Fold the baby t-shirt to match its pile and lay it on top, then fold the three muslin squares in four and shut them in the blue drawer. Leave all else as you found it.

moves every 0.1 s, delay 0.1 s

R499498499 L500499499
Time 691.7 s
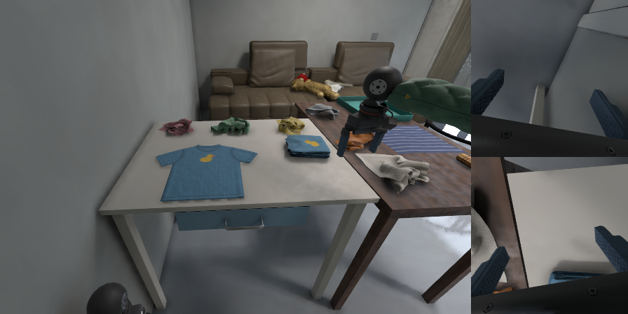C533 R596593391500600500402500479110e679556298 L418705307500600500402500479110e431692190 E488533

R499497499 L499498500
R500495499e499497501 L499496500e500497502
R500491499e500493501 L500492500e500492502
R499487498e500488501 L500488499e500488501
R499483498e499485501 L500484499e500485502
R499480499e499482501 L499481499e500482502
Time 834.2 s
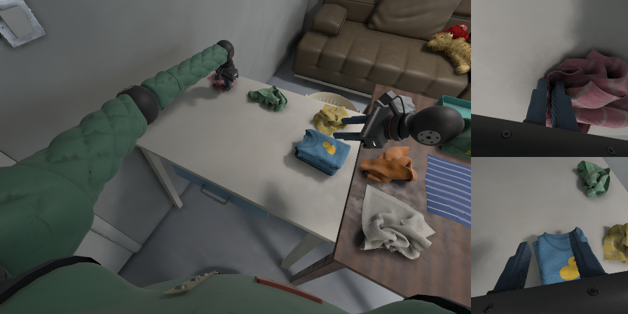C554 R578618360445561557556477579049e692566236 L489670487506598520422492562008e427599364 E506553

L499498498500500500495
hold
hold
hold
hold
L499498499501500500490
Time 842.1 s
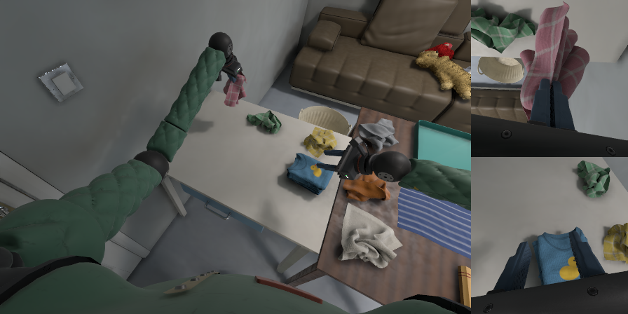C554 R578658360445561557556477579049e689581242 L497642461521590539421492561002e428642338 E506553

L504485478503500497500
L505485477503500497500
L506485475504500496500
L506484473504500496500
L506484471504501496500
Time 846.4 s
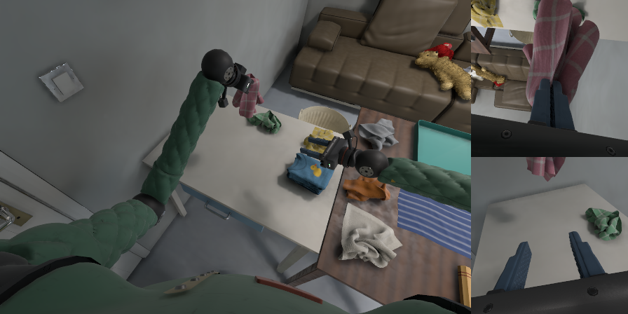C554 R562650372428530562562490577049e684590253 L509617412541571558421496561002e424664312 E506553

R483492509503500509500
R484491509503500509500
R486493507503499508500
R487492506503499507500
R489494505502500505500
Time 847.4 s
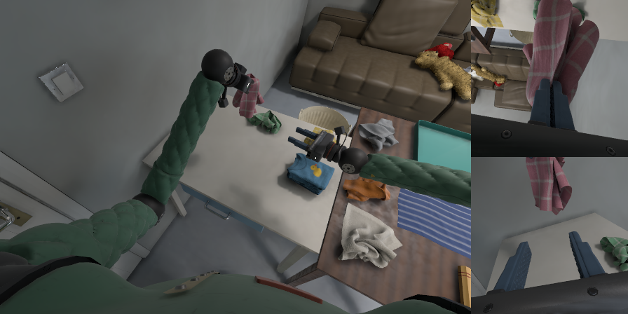C554 R552645380422507563563500578049e680593266 L509617412541570558421496561002e424664312 E506553

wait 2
L499498499
L500497499499499500500e502496506
L501496499498497500500e500493510
L502496499497496500500e496490514
L502495499496495500500e494488517
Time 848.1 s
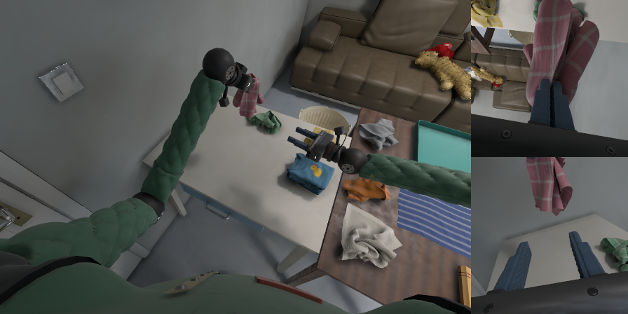C554 R552645380422507563563500578049e680593266 L510617412539572557419497559002e422662315 E506553

L503495498495494500500e493485519
L503494498494493499500e492483521
L504494498493492499500e491480523
L504495498492491499500e492478525
L504495498491489499500e491475526
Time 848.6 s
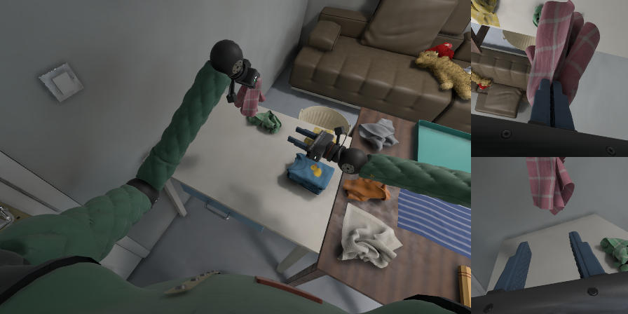C554 R552645380422507563563500578049e680593266 L512615412533577555413502550002e418655323 E506553

L504495497490487498500e492473527
L504495496489486497500e493473526
L503496496489485496500e493473524
L503496496488483495500e493472523
L501497496488482494500e493473521
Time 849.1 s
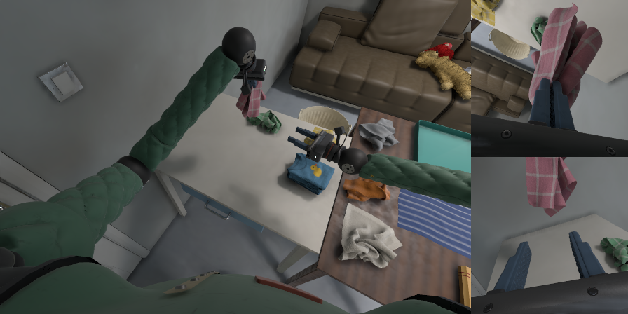C554 R552645380422507563563500578049e680593266 L515613411524585547404513526002e413642336 E506553

L500499496488482493500e492476518
L500499496488481492500e492478516
L499500497488479491500e491479513
L498501497488478490500e488480511
L497501498489479489500e486483508
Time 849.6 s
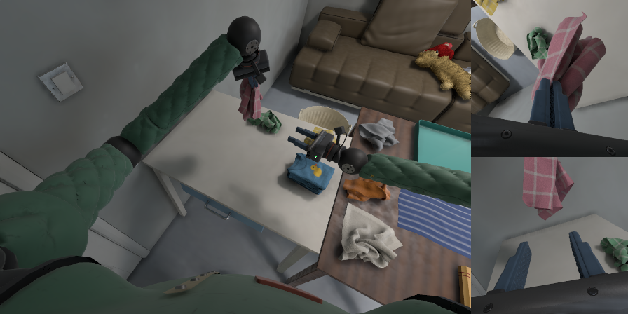C554 R552645380422507563563500578049e680593266 L516614409521591535405527487002e407629344 E506553

L496502498490478488500e483485505
L495501499492477487500e481486503
L493502499493478488500e480487501
L492503500494478488500e478488499
L492503501495479487500e478489498
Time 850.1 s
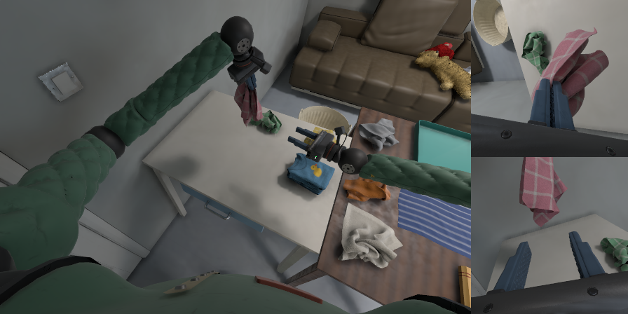C554 R552645380422507563563500578049e680593266 L514616409528591529429540443002e393620346 E506553

L491503501497480488500e477490496
L490503501498480489500e478490496
L489502501499482490500e480489496
L489503502499484491500e481491496
L490502502500485492500e484491497
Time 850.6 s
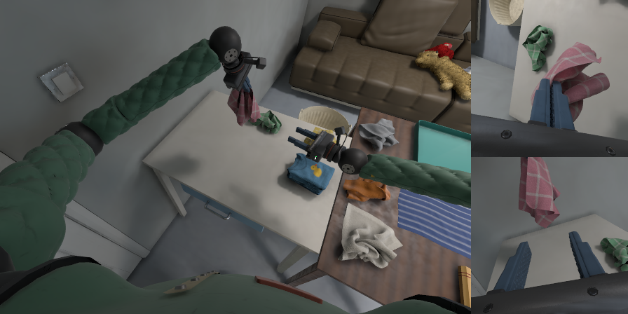C554 R552645380422507563563500578049e680593266 L510618410534587535459548422002e383615344 E506553

L491502502500487493500e487492498
L491501501500489494500e489493498
L492500501501491495500e492494498
L493500500501492496500e494495499
L494500500500494497500e497497500
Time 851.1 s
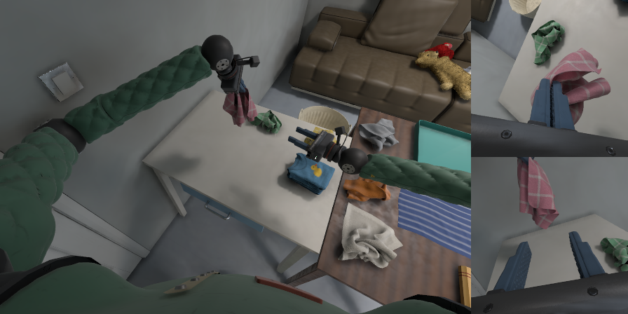C554 R552645380422507563563500578049e681593266 L505619412535582544486551415002e373610342 E506553

L495500500500496498500e499499500
hold
R498499499
hold
hold
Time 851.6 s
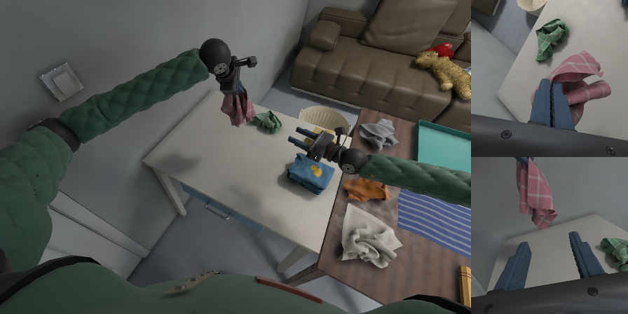C554 R552645380422507563563500578049e681593266 L504620412535582546491552415002e372609341 E506553

hold
hold
hold
hold
hold
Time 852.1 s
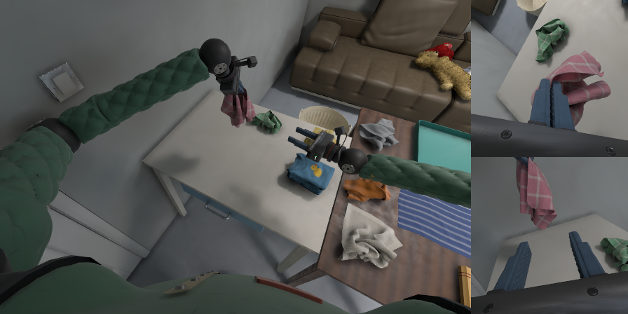C554 R552645380422507563563500578049e681593266 L504620412535582546491552415002e372609341 E506553

hold
hold
hold
hold
hold
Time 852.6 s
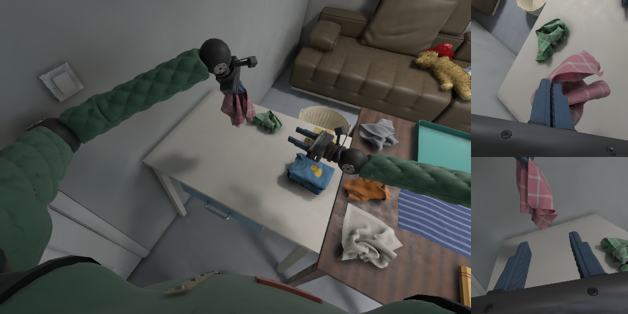C554 R552645380422507563563500578049e681593266 L504620412535582546491552415002e372609341 E506553

hold
hold
hold
hold
Le510513498
L499498499e517528494
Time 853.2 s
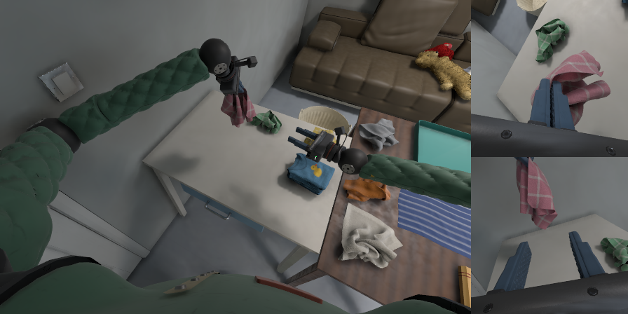C554 R552645380422507563563500578049e681593266 L504620412535582546491552415002e372609341 E506553

Le521536491
Le524537490
Le525535489
Le527535489
Le529533489
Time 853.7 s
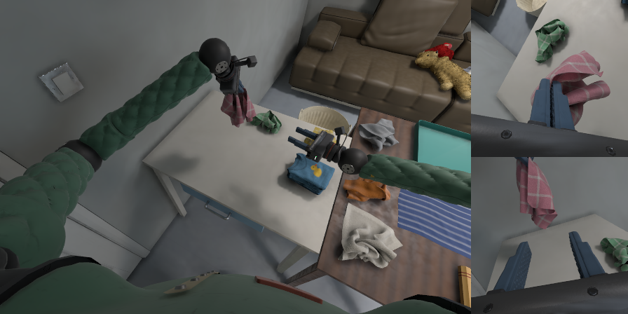C554 R552645380422507563563500578049e680593266 L504620412535582546491551415002e383629335 E506553

Le531533488
Le532531488
Le533530488
Le523519493
hold
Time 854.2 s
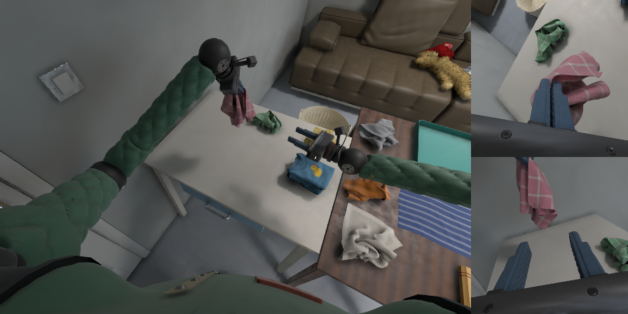C554 R552645380422507563563500578049e680593266 L504620412535582546491552415002e397644328 E506553

hold
hold
hold
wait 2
R498499499 L499498499500499500500
R496499499
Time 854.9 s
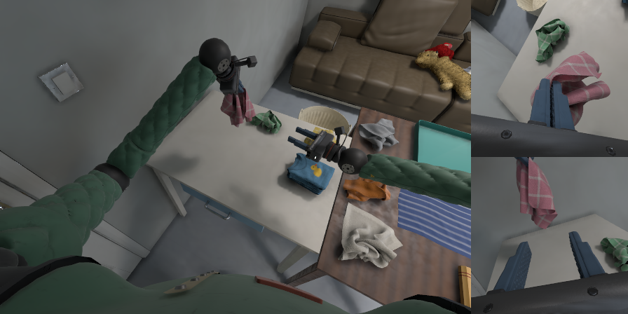C554 R552645380422507563563500578049e680593266 L504620412535582546491552415002e397644328 E506553

R494500499500501500500 L498498499500499499500
R492500500500502500500 L498498499499498499500
R490501501500503500500 L499497499499497498500
R488501501501503500500 L499496499499496498500
R486502501501504501500 L499496499499496498500
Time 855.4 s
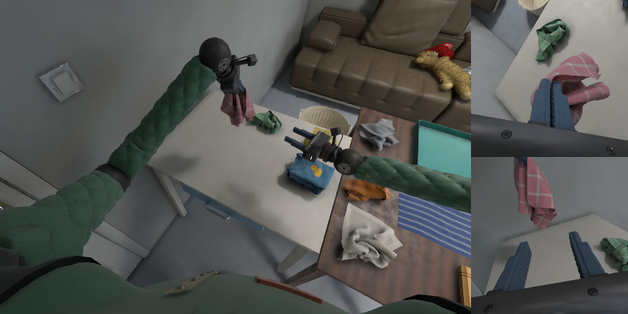C554 R548646381425506565566500576049e678601265 L504619412535582546496550414002e399645328 E506553

R486502502501504501500 L498495499498496498500
R484504502501505501500 L498495499498495497500
R483503502501505501500 L499495499498495497500
R481504501501505501500 L499496499498495497500
R482502503502505500500 L499495499498495497500
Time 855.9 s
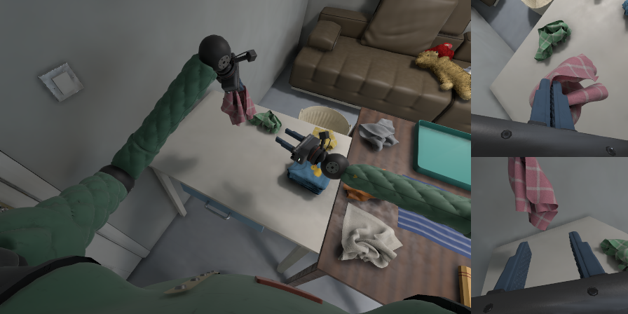C554 R541648383430504571571500570049e671617262 L504617412535582546505547412002e401646328 E506553

R481504503502505501500 L499495499498494496500
R482504504502506501500 L499495499498494496500
R481504502502505501500 L499495498497494497500
R480503502502505501500 L499495498497494497500
R481504502502505502500 L499495499498495497500
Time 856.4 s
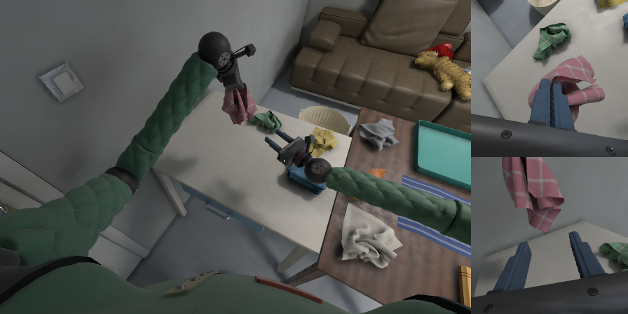C554 R532651385436500577577499564049e666622268 L504616412535582546517543411002e405648327 E506553

R482503503502505502500 L499495499498495497500
R483503503502505501500 L498495499498494497500
R483503503502504501500 L499495499498495497500
R485504502502504502500 L499496499498495497500
R485503502502504502500 L499495499498495497500
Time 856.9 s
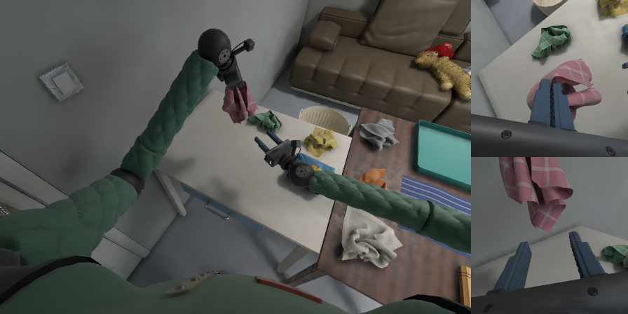C554 R523654387443496582582499557049e658630272 L504614412535582546527538412002e408649327 E506553

R487503501502503501500 L499496498499496498500
R488501501502502501500 L499496499499497498500
R491501501501502501500 L499497499499497498500
R492501501501502501500 L499497499
R494501500 L499497499499498499500
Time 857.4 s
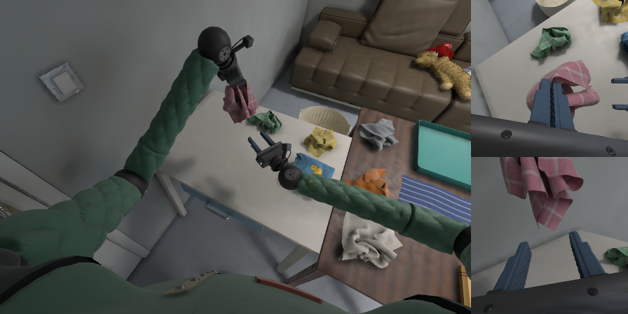C554 R518655388447492585585500553049e651637274 L504613412535582546534535413002e411650327 E506553

R495500500
R497498499500501500500
hold
hold
R499499499
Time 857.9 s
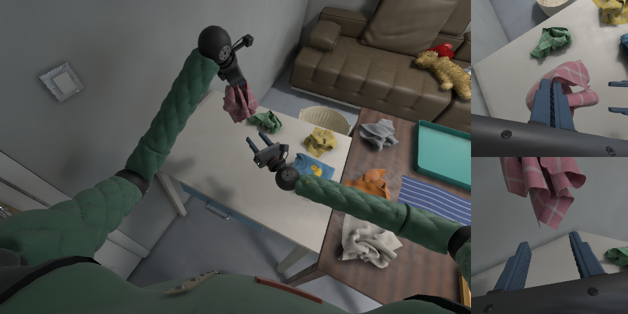C554 R517656388449491585586500551049e650639275 L504612412535582546536534413002e412650327 E506553

hold
R500499499500499500500
R502498499500498500500 L499498498501501501500
R505498498500496500500 L499498498502502501500
R507498497501495500497 L500499498502504502500
R509499497501494500500 L500499498502505503500e494494505
R510499497500493500500 L501498498502505504500
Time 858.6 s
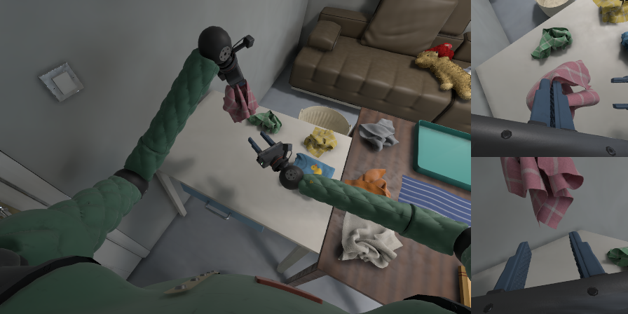C554 R519656388445491583583500556049e652637273 L505612412535581546532536413002e411650327 E506553

R510498498499493500500 L501498498503506504500
R510498499500493500500 L501499497503508504500
R509498499500493499500 L501499497504509505500
R508499499499493498500 L501498497504509506500
R507498501498493498497 L502498497504509506500
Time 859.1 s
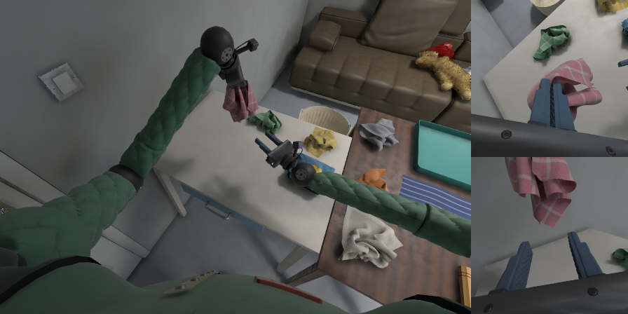C554 R525656387434492574575500567046e659630271 L506612411534582547516544412002e406646330 E506553

R506498502498493497500 L503499497505510507500
R505499502498493497500 L502499497505510507500
R506498503498493497500 L502498497505511507500
R506498504499492498500 L502498497505511507500e492488508
R508499505499491498500 L502498497505511507500
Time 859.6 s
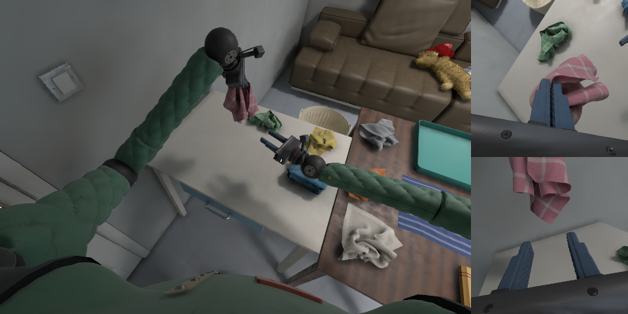C554 R529656389424498565565500576043e664616279 L508612410532582548493553415002e402641333 E506553

R508499505498491498500 L502498497504511507500
R508498506498491498500 L503498496505512508500
R507498506499490498500 L503498496505511508500
R508498506500490499497 L503499496505511507500
R507499506500490500500 L502498497504511507500
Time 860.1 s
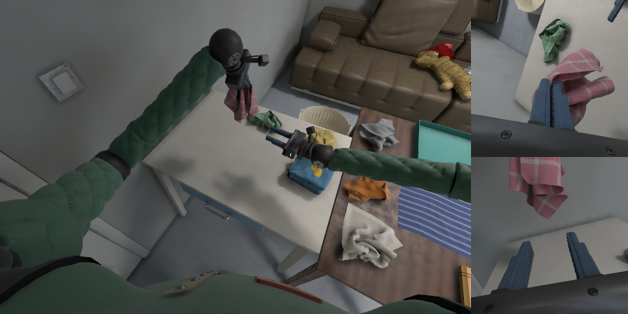C554 R534656392414501552552499586043e667596293 L510612409530582549469557424002e398636336 E506553

R506499506500490500500 L502498497504510507500
R506499506500491500500 L502498497504509506500
R507499506500491500500 L502499497504509506500
R506499506500492501500 L501498497503509506500
R505498506500493501500 L501498497503508505500e497489507
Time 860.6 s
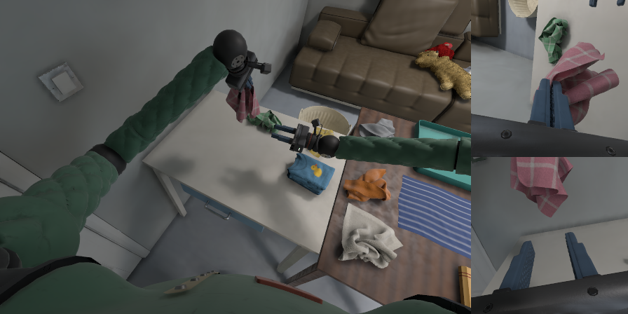C554 R538656396407500536536500593040e664584303 L511612408529582550449557436002e396631338 E506553

R504499504500494501500 L501499497503507505500
R504498503501494502500 L501498498503506504500
R503499503501495502500 L501498498502505503500
R502499503500496501500 L500499498501504503500
R501499501500497500500 L499499498501503502500
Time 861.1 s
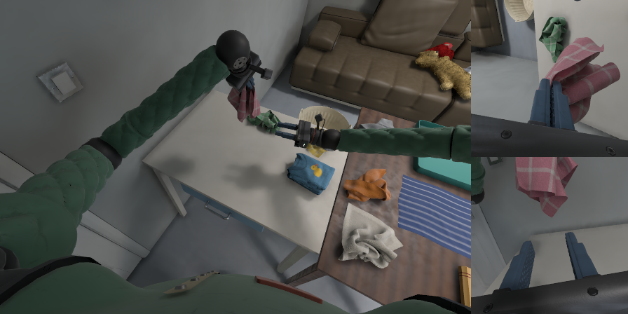C554 R541657398404497526526500597040e661581308 L513612407528582550438555445002e394628340 E506553

R500498501 L499498498501502501500
R499498500
hold
R499498499500500501500
R499498499
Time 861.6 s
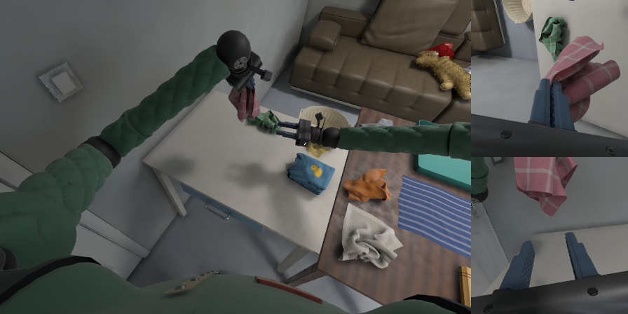C554 R541657399403497524524500597040e660581308 L513612407528582550435555447002e394627340 E506553

hold
hold
hold
hold
hold
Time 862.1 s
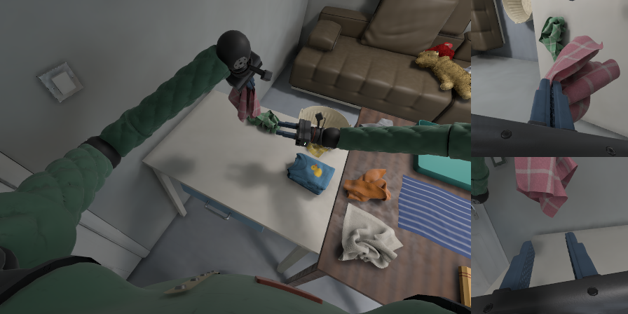C554 R541657399403496524524500597040e660581308 L513612407528582550435555447002e394627340 E506553

hold
hold
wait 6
R499495499e494499505 L499494499e503496501
R499487499e494492505 L499487499e503488501
R499479499e495484505 L499479499e503481501
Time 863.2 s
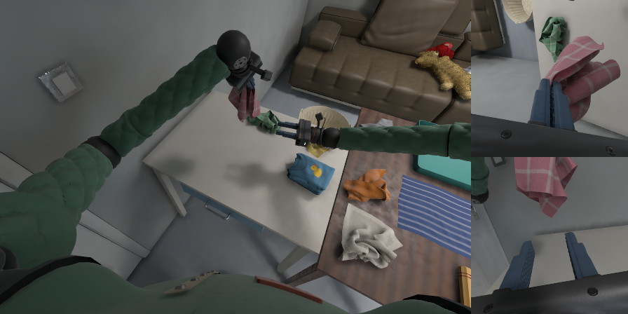C554 R541656399403496524524500597040e660581308 L513612407528582550435555447002e394627340 E506553

R499474498e496480505 L499474498e504478502
R499472498e496479505 L499472498e504477503
R499474499e495480505 L499474499e504478502
R499477500e494481506 L498477499e503478501
R499478500e494482506 L498478499e502479501
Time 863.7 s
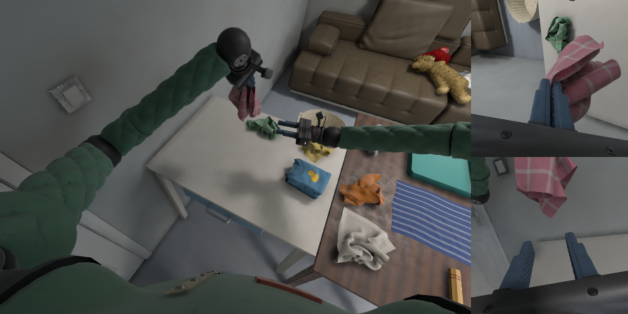C554 R541655399403496524524500597040e661581308 L513611407528582550435555447002e394627341 E506553

R499480499e494484506 L499479499e503480501
R499481499e493484506 L499481499e503481500
R499488498e492490507 L499488499e502486499
Re493498506
hold
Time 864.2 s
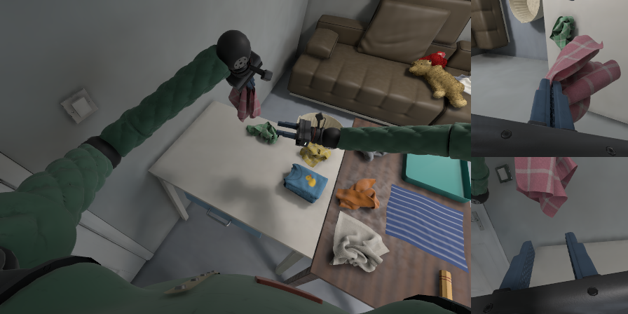C554 R542657399403496524524500597040e660582308 L513613407528582550435555447002e394627340 E506553

hold
hold
hold
hold
hold
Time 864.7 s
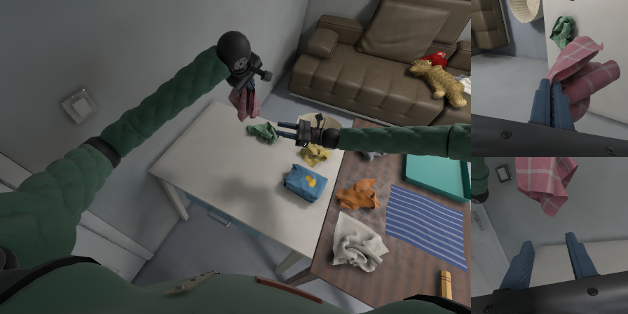C554 R541657399403496524524500597040e660582308 L513613407528582550435555447002e394627340 E506553

L498498498
hold
hold
hold
hold
R498499499501500500500
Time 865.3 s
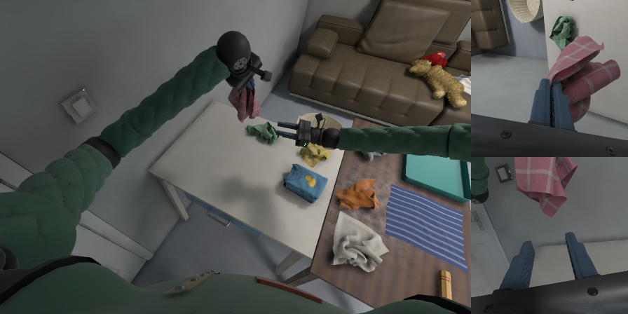C554 R542657399403496524524500597040e660582308 L513613407528582550435555447002e393627340 E506553

R498498499502500500500 L499497499
R497498500504501500500 L499495499
R496499500505501501500 L499494498
R495499500507501502500 L499494498
R494498500509501502500 L499493499
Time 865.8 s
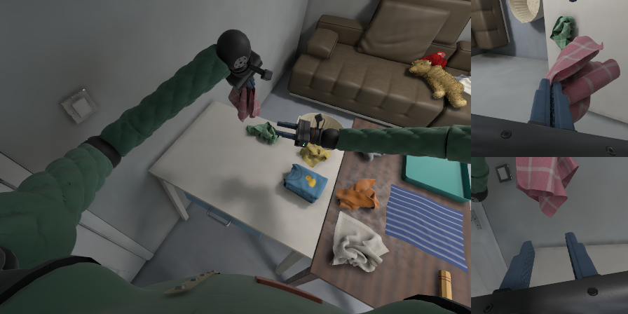C554 R541657399403494525525495597040e660585308 L513611406528582550435555447002e394627341 E506553

R493499500510502502500 L498491499
R493499501511503503500 L498491499
R492499501512503503500 L499491499501500500500
R492498501513503503500 L499491499
R491498501514504503500 L499490499
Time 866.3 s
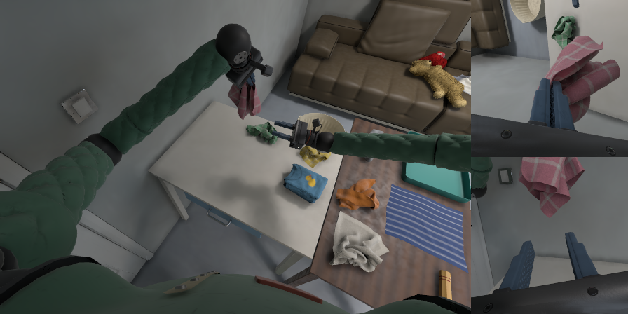C554 R538657400405485526529479593040e658592307 L513608407528582551435555447002e395626342 E506553

R491499502515505503500 L498490498
R490499502516505504500 L498491498
R489499501516505504503 L499492499
R489499501516506503500 L499492499
R489499502516507504500 L499492499501500499500
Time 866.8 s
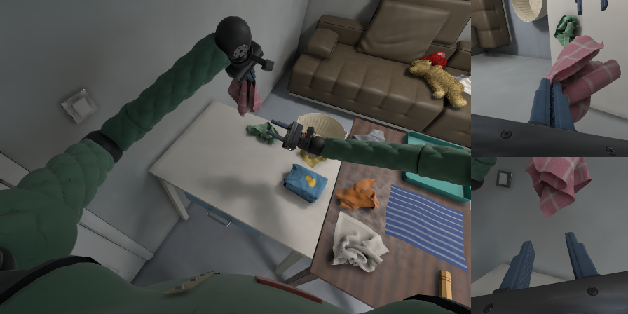C554 R533657401409470528539454580041e653606305 L513604407528582551435555447002e396624344 E506553

R489499502516507504500 L499493498
R488499502516508504500 L499494498
R489499502516508504500 L499495499
R488499502516508504500
R489498502515509503500 L499498499
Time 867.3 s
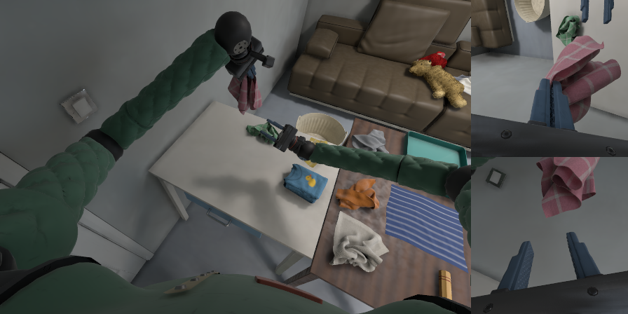C554 R528658403414457529551438560043e647616304 L513601407528581552436556447002e396623344 E506553

R488499502515509504500
R489499501514508504500
R489499502513508503500
R490498502512509503500
R489499501512509503500
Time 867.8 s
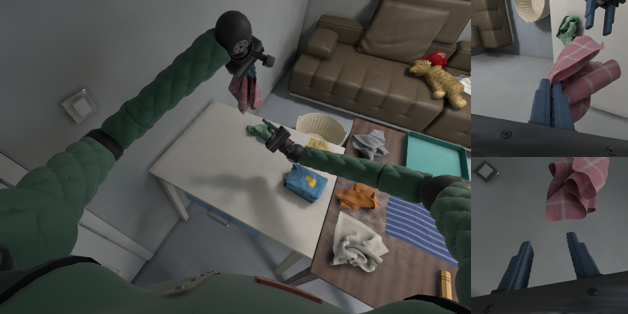C554 R522658405423443528563429530043e636629304 L513601407528581551436556447002e396623344 E506553

R490499501511508503500
R491498502509507503500
R491499501508507503500
R491498501507507502500
R492499500507506502500
